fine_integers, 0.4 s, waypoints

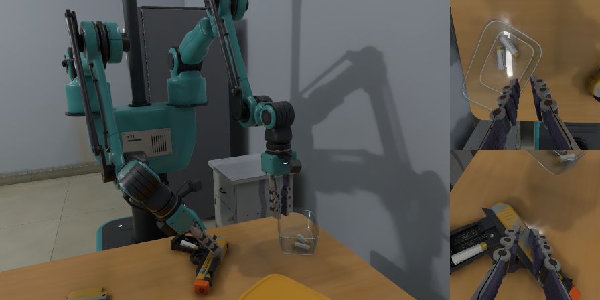R 597 72 50, -7 62 -78, 99 11 0, 18. L 587 273 101, 3 3 -100, 19 -98 -2, 19. Camera 1272 -140 483, -90 34 -26, 36 93 -3
59689,7226,4996,-17196,-19188,-5932,1761,58663,27261,10068,-31009,-2910,-430,1882

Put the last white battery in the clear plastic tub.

59730,7264,4335,-17269,-19273,-5935,1786,53580,10572,8235,-31933,-8828,2875,1882
